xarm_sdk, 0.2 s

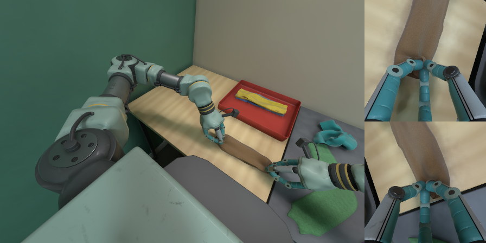R 399 -105 34, 0 56 -83, 53 -70 -48, 0, tips 0 -7 147, 6 6 148, -8 4 144. L 389 97 34, -1 -56 -83, -59 -67 45, 2, tips 0 5 148, 8 -8 147, -8 -7 144. Base. Camera 84 49 483, 49 41 -77, 64 -77 0
right.set_servo_cartesian([398.8, -105.1, 34.5, -150.0, -17.3, 27.2])
right.set_gripper_position(2)
right.move_thumb(0.0, -7.5, 147.4)
right.move_index(5.7, 5.6, 148.0)
right.move_middle(-8.1, 4.2, 143.8)
left.set_servo_cartesian([389.0, 97.1, 34.4, 151.2, -19.2, -31.4])
left.set_gripper_position(9)
left.move_thumb(0.0, 4.6, 147.6)
left.move_index(7.7, -8.0, 147.1)
left.move_middle(-8.0, -7.0, 144.4)
base.move(0.0, 0.0, 0.0)

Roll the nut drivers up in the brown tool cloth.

right.set_servo_cartesian([396.2, -105.6, 31.3, -150.0, -17.2, 27.2])
right.set_gripper_position(11)
right.move_thumb(0.0, 8.3, 138.4)
right.move_index(-12.9, -7.8, 134.8)
right.move_middle(2.7, -1.9, 137.3)
left.set_servo_cartesian([387.2, 97.4, 30.2, 151.2, -19.2, -31.5])
left.set_gripper_position(6)
left.move_thumb(0.0, -11.2, 138.6)
left.move_index(-9.2, 5.5, 134.8)
left.move_middle(3.2, 1.4, 136.6)
